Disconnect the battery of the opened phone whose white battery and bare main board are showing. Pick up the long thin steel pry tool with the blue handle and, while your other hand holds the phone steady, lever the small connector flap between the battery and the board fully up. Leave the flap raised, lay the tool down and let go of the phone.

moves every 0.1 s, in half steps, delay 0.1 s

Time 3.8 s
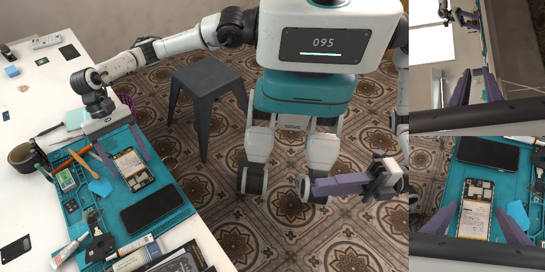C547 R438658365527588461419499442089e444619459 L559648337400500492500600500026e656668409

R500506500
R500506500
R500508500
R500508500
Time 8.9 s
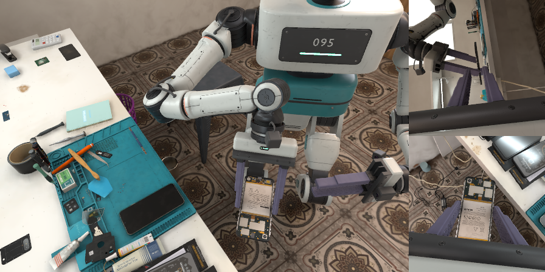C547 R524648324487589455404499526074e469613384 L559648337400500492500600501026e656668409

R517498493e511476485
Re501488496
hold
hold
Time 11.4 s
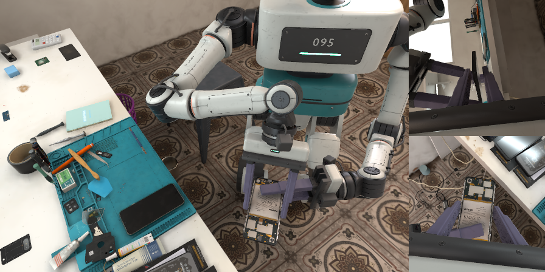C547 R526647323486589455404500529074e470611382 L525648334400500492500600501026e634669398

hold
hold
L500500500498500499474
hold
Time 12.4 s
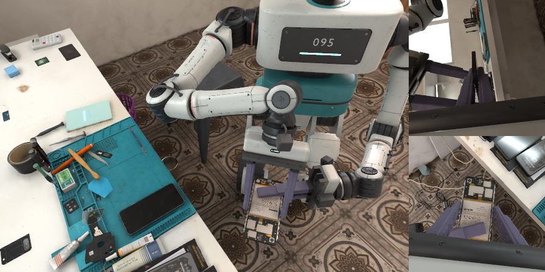C547 R526647323486588455404500529074e470611382 L524648334400500492500600500008e634669398

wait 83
R500500500500500500515
hold
hold
hold
hold
R500494500e496486499
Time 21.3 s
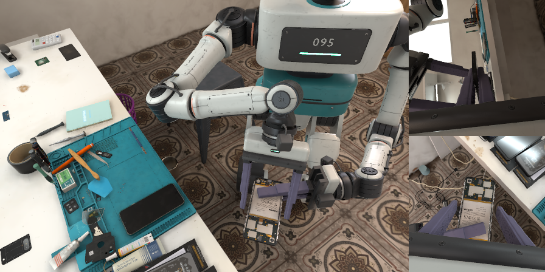C547 R526647323486588455404500529089e470611382 L524648334400500492500600500008e634669398

R500484500e497476497
R499472502e495464496
R496464505e490454499
R489462509498498499500e481452509
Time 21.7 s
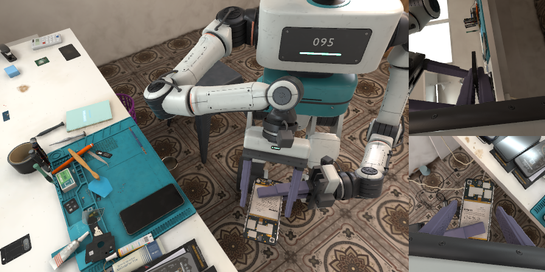C547 R526643323486588455404500529089e469603381 L524648334400500492500600500008e634669398

R476466517498494499500e460450527
R454476534496490499500e442464551
R439486546494488498500e426488575
R428492555492486498500
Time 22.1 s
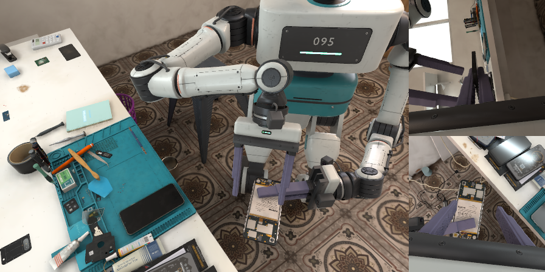C547 R519637329489587452403501524089e457596392 L524648334400500492500600500008e634669398

R421496559492486500500
R418500562492484500500
R418500560492484500500
R418498562492484500500
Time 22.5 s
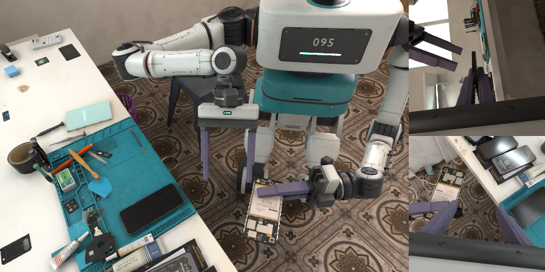C547 R501636342496583445401503512089e441597422 L524648334400500492500600500008e634669398

R418500562492484498500
R418502562492484498500
R418506560490480499486
R418510560488476498500
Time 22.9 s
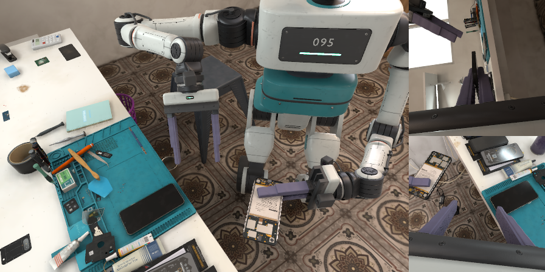C547 R484636355505580440400505498089e441590464 L524648334400500492500600500008e634669398

R420512561486474498474e568466645
R423512558485474500500e563492612
R424514554484474499487e553518579
R426516556484472499500e541534555
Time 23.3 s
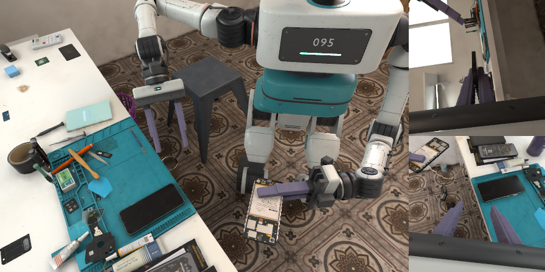C547 R467639368519573434402506479053e455587490 L524648334400500492500600500008e634669398

R424518560485470500488e529544541
R426518561484470499500e519550521
R429518559484470499489
R437522554485474500500
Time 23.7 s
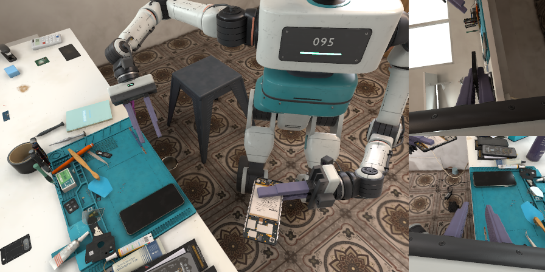C547 R450643381535563431409504458029e460598495 L524648334400500492500600500008e634669398

R449526543489478501500
R467532525494484500500
R484536510497492501500
R496534499
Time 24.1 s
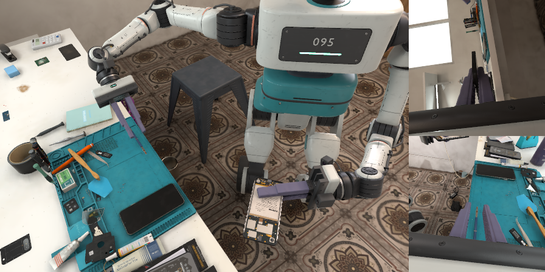C547 R440649389545557432416501445027e457601492 L524648334400500492500600500008e634669398

R501528496
R501516496500500500500
R501506498
hold
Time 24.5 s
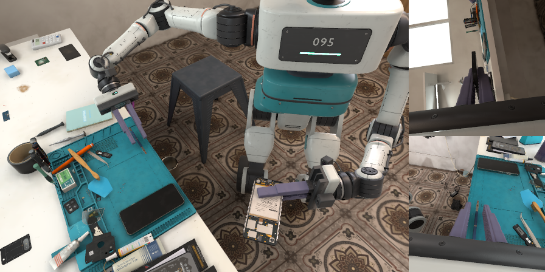C547 R440654389545557432417500445027e457602492 L524648334400500492500600500008e634669398

hold
hold
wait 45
R501504498500500500497
R501506496
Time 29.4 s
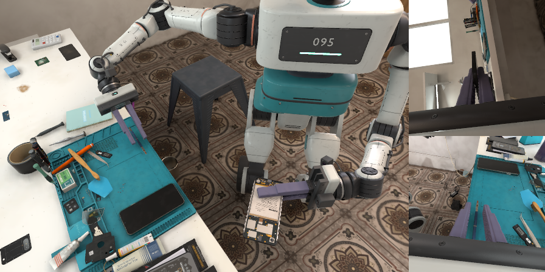C547 R440654388545557432417500445027e457602492 L524648334400500492500600500008e634669398

R501510496
R501512496
R501512496500502500493
R501510496
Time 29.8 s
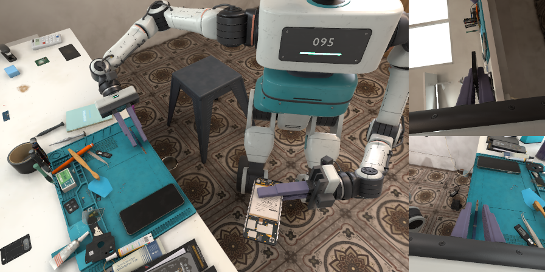C547 R441657387545557431416500445017e456602491 L524648334400500492500600500008e634669398

R501508498
hold
hold
R499500502500500500483
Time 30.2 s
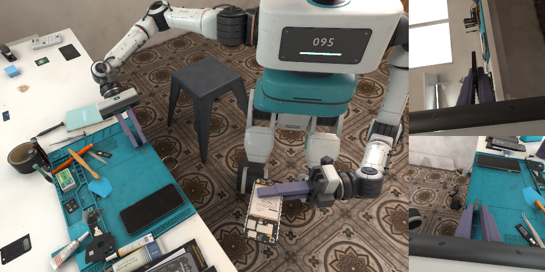C547 R441658387545557431416500446018e456602491 L524648334400500492500600500008e634669398

hold
hold
hold
hold
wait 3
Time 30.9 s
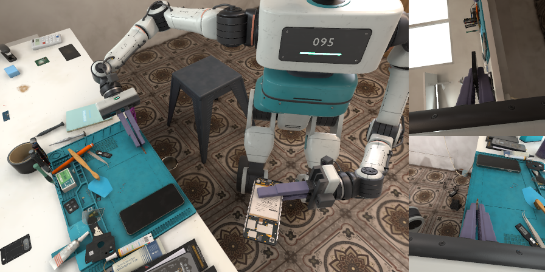C547 R441658387545557431416500446006e456602491 L524648334400500492500600500008e634669398

hold
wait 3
R500494500
R500484500e503506503
R501468498
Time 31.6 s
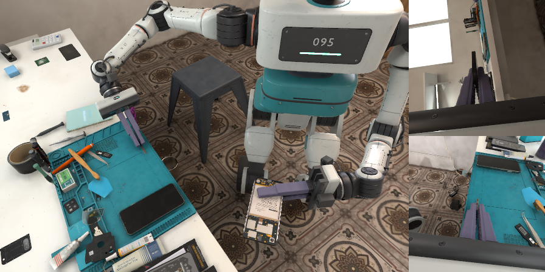C547 R441656387545557431416500446006e456602491 L524648334400500492500600500008e634669398

R503456497501498503500
R514452490501496503500
R524454478501492503500
R542466461505488506500
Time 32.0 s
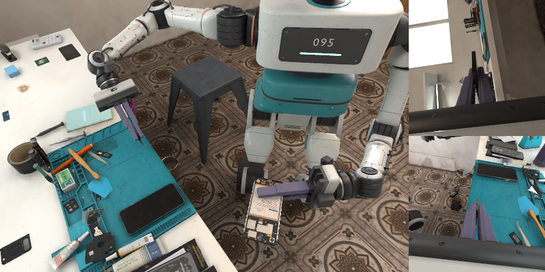C547 R443646385546559433418499443006e456600491 L524648334400500492500600500008e634669398

R556478448506484508500
R565484439507480511500
R569488434507478511500
R572490432507478511500
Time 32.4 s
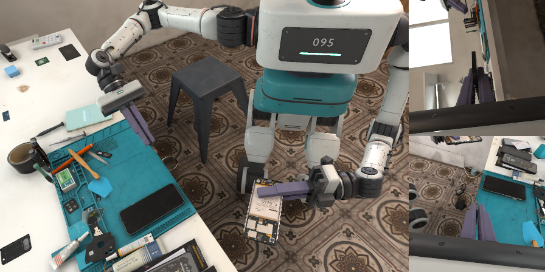C547 R457642372550566444427497431006e448596480 L524648334400500492500600500008e634669398

R571490434507480511500
R571492434507480513500
R571492434507480513500
R571490434507478511500
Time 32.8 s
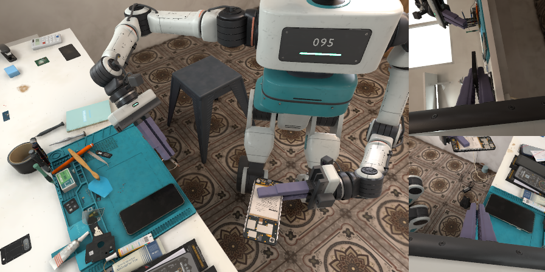C547 R473641357552574456440495420006e441594462 L524648334400500492500600500008e634669398

R569490434507478511500
R569490434507480511500
R569488434507480511500e501480383 Le500500500
R569488434507478513500
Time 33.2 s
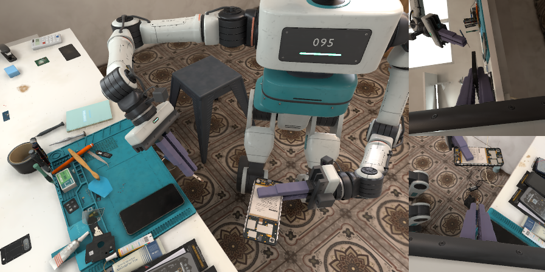C547 R488638342552580470454496411006e439591436 L524648334400500492500600500008e634669398

R569490434507478513500
R569492436507480511500
R566490437507482511500
R562494444505484510500
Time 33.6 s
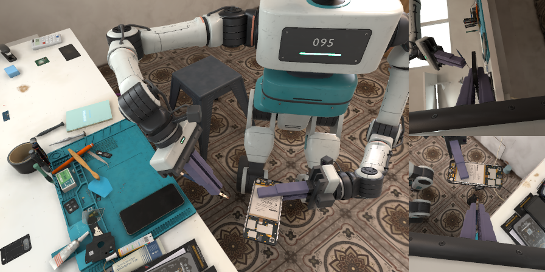C547 R503636328548586483469499405006e446587409 L524648334400500492500600500008e634669398

R555502452503490509500
R540512466503498505500e532486451
R527518481501506503500e515494478
R517518493500508500500
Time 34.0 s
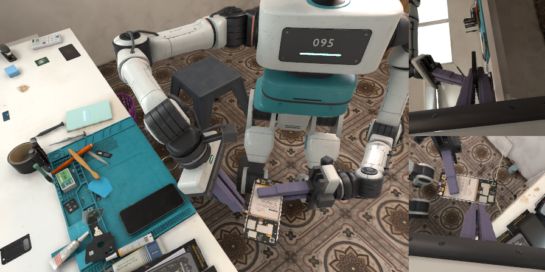C547 R513638320544589487472500404006e453584398 L524648334400500492500600500008e634669398

R511516499500508500500
R504512501
R501506503500502500500
R500502500
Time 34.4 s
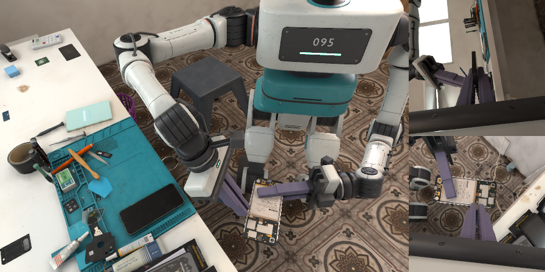C547 R514641320544589486468500405006e453585398 L524648334400500492500600500008e634669398

hold
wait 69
R503500499
R505502497498502499500
R507506498
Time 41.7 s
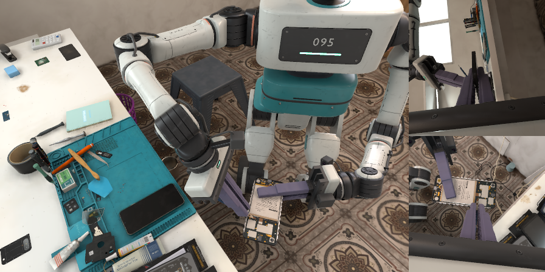C547 R515641320544589485468500405006e453585398 L524648334400500492500600500008e634669398

R506508500
R506506500
R506504500
R504502499
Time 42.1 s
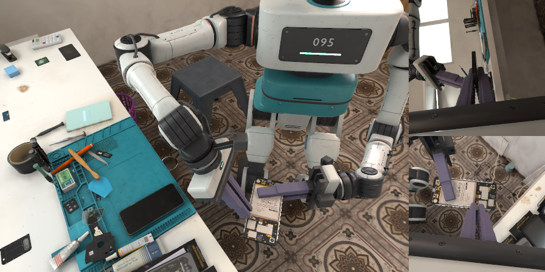C547 R516642320544589484467499406006e453586397 L524648334400500491500600500008e634669398

R505502497
R505502497
R507502498503500499500
R505500497514506496500
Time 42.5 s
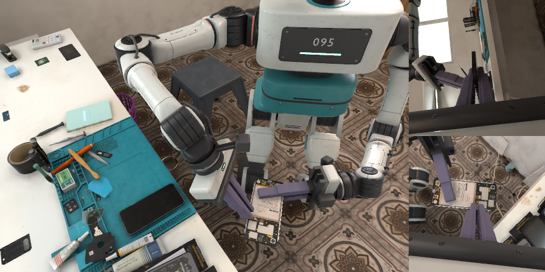C547 R517643319544589485467500406006e454586396 L525648334400501491501600500008e634669398

R505500497524514491500 L497496503499502502500
R505500497529518488500
R503500499529518488500
R503502497529518488500
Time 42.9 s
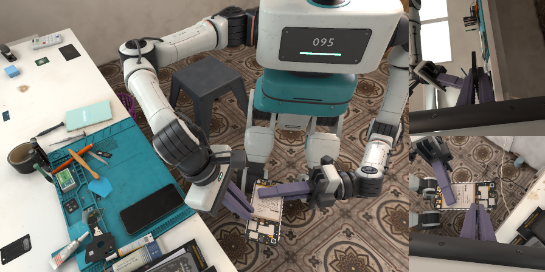C547 R517642319549587498458522412006e458586391 L525648334400500490500600500008e634669399

R503502497531518489500 L497498503
R503502499530516491500
R500502500528516490500
R500500500523514493500
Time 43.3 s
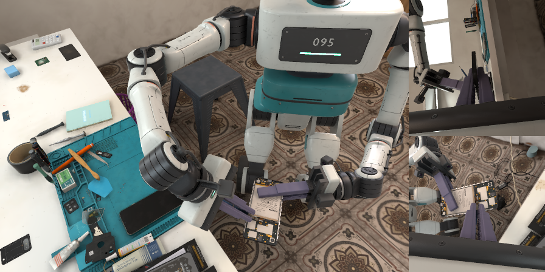C547 R517643319557582511450545426006e463589385 L524648334400500491500600501008e634669398

R499498497516510497500
R501496498502500501500
R501494498486492506500
R500492500476488509500
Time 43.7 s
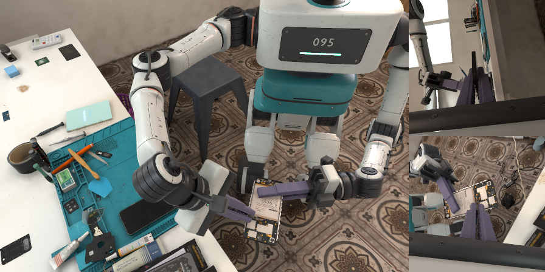C547 R517642318557582512449546427006e465589384 L524648334400500492500600500008e634669398

R499492502474486509500
R501494504472484508500e475486526
R501496504472484508500
R501496504477486507500
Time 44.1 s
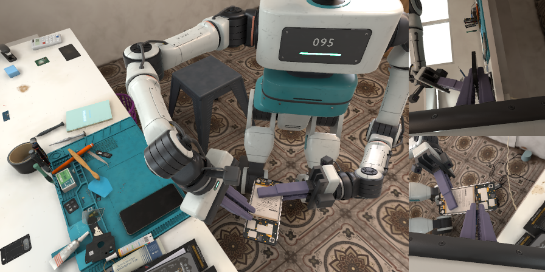C547 R517641319550587500456526414006e459586390 L524648334400500492500600500008e634669398

R501498504482488505500
R501500503489494503500
hold
hold
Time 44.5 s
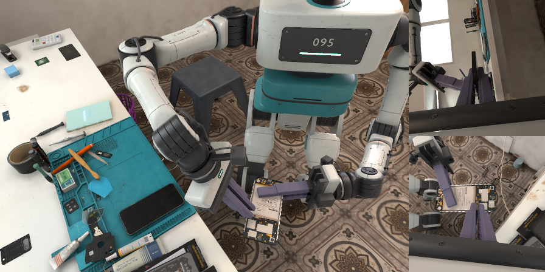C547 R517641319548588494459516410006e457585393 L524648334400500492500600500008e634669398

hold
hold
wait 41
R500500500500498500500
R496498499
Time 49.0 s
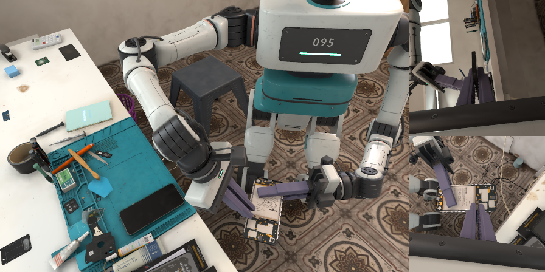C547 R517641319548588494460516410006e457585392 L524648334400500491500600500008e634669398

R492494498497496501500
R486490498495496503500
R479484500493498502500
R472482508494500500500
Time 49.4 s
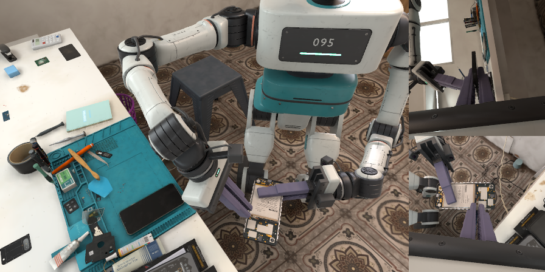C547 R514639319547588493462513408006e456585394 L524648334400500491500600500008e634669398

R459486525492506498500
R446496544491510495500
R436502557490514493500
R431508564490516491500e447516613
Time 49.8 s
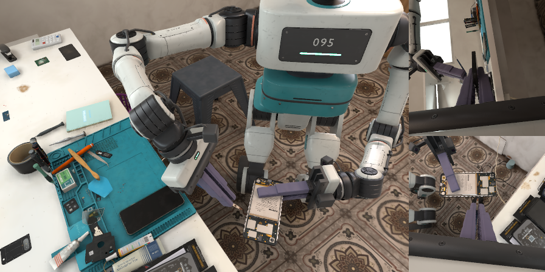C547 R503637327549586483455508411006e446587410 L524648334400500492500600500008e634669398

R430508568490518491500
R430508570490518491500
R428510568490516491500
R428508568490516491500
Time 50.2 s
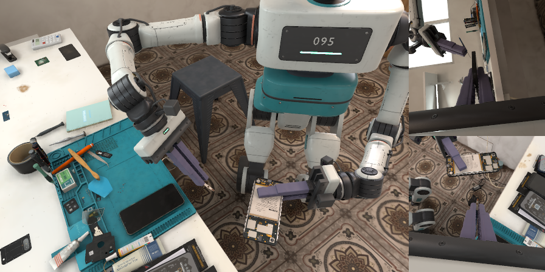C547 R487639342551580469444504417006e438591437 L524648334400500492500600500008e634668398

R428508568490518491500
R428508570490518493500e514516616
R428508570490516493500e524516610
R428508568490516491500e531516600
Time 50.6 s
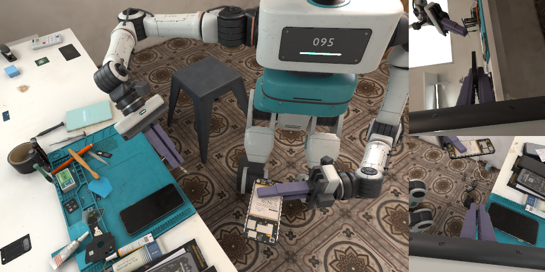C547 R471641358551573455433501425006e441594463 L524648334400500491500600500008e634669398

R428508568490518491500e535514595
R428508568490518491500e538512585
R426508569490518491500e540516573
R426508567490516493500
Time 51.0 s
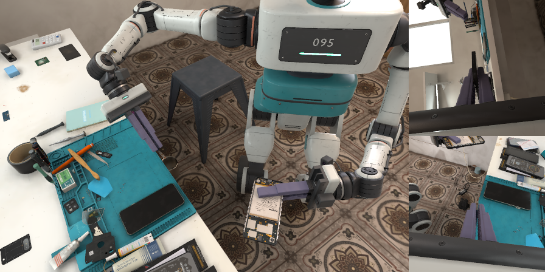C547 R455642373549565442424501435006e449598482 L524648334400500492500600500008e634669398

R431510564490516493500
R437516560492516493500
R453528544494512494500
R471540526497506497500
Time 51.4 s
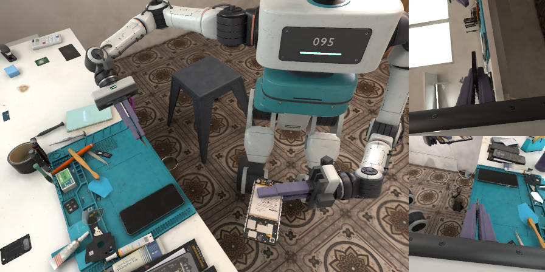C547 R442646385546558433417501444006e456601491 L524648334400500491500600500008e634669398

R486546510
R495546503
R500536500e502512501
R500522500500502500500e502512501
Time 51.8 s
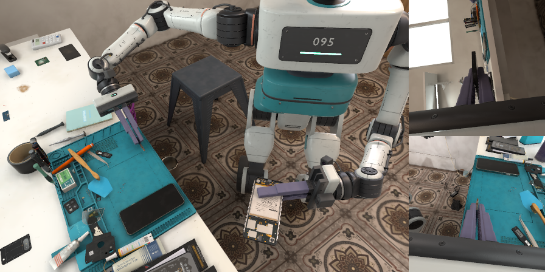C547 R440656387545558432417501445006e456603490 L524648334400500491500600500008e634669398

R500510500
R500506500
hold
hold
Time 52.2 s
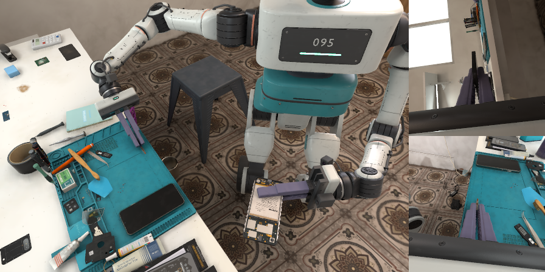C547 R440657387545558432416501445006e456603490 L524648334400500491500600500008e634669398

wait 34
R500502500500500500512
hold
R500500500
hold
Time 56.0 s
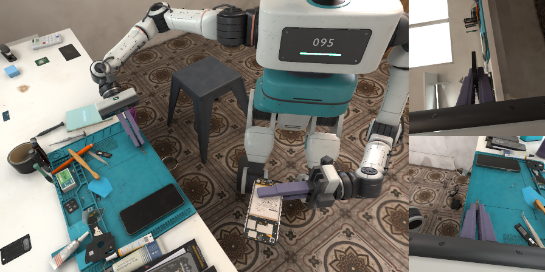C547 R440658387545558432416501445018e456603490 L524648334400500491500600500008e634669398

hold
R500494500
R500486500
R502470501
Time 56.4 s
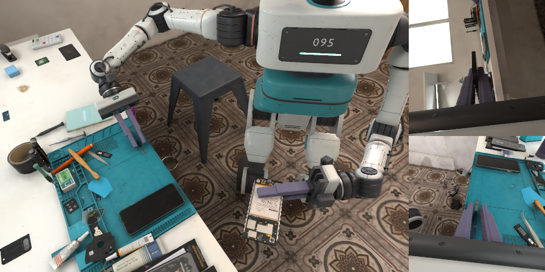C547 R440656387545558432416501445018e456603491 L524648334400500491500600500008e634669398

R502456501500500500522
R508442496502504501500
R516436488504508501531
R531444474510518501500
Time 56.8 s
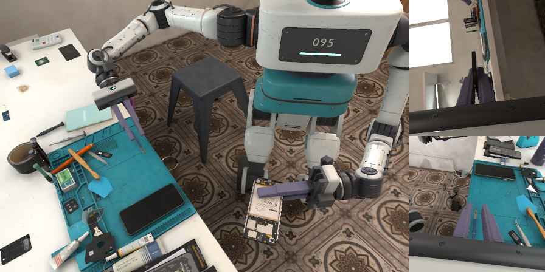C547 R442644386542559431415501448043e457600493 L524648334400500491500600500008e634669398

R546458462516528501515e512472516
R557474453520536502500
R562482448522540503510
R564486449520540502500
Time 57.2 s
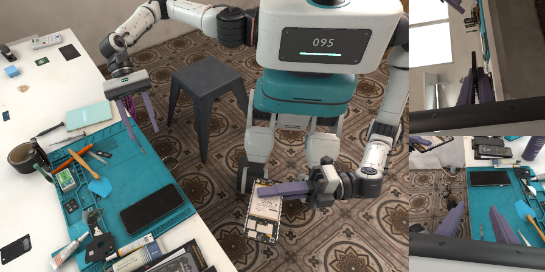C547 R454638376523570433404504472068e458590494 L524648334400500491500600500008e634669398

R561488452518538502509e474428456
R560490456518534502500e463440438
R561492459518534502500e449480417
R557490459516534501509
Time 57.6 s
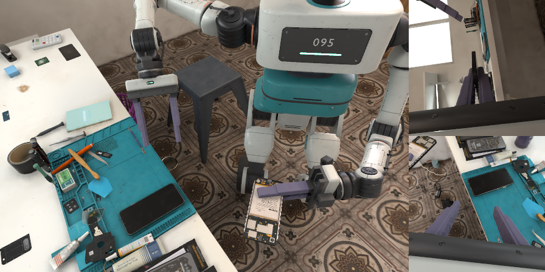C547 R468635366504580441400504499077e450579480 L524648334400500491500600500008e634669398

R551490459515532500500
R546492462512528502500
R547492463512526502503
R560496456511522499500e493580317
